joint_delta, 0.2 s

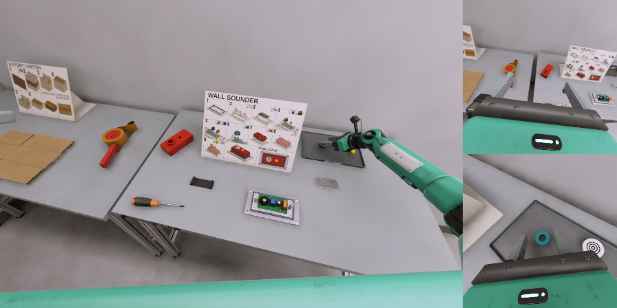R joints 45 53 -54 60 -71 37 -55, 753 -489 47, 65 39 -65, 52 -85 0, 55. L joints 10 55 45 133 -98 95 7, 442 456 474, 83 -25 -50, -30 -95 -2, 110. Torso joints 746. Base. Head -2 49. Camera 133 -3 685, 66 -3 -75, -4 -100 0

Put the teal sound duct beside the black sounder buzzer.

R496477511465512498471494 L500500499500500500500500 B500500500 E500500
